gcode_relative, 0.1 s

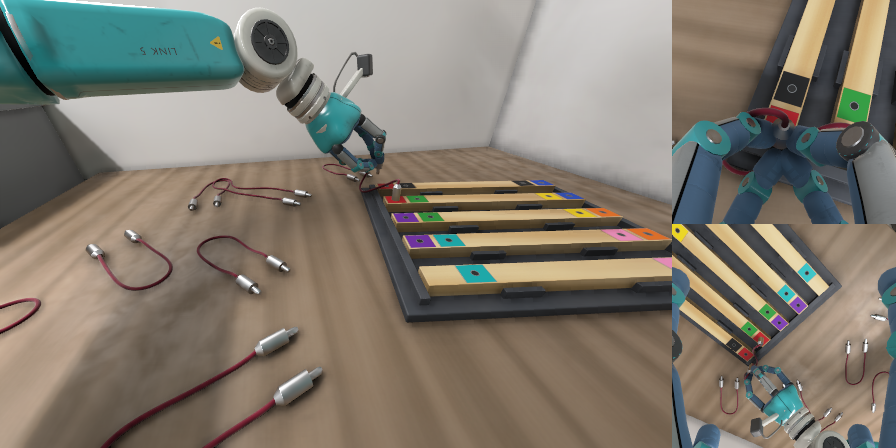R 372 -192 367, 0 0 -100, 0 100 0, 126, tips 0 -73 123, 72 0 123, 0 72 123, -72 0 123. L 563 -88 78, 19 -72 -67, -51 -66 56, 4, tips 0 11 121, 14 0 122, 0 -6 118, -4 0 118. Base. Head -3 32. Camera 167 -5 199, 85 -4 -52, -5 -100 0

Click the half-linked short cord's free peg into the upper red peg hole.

T2 G91 G1 X2.5 Y-5.9 Z-6.1 A-0.9 B0.4 C0.4 S0.0
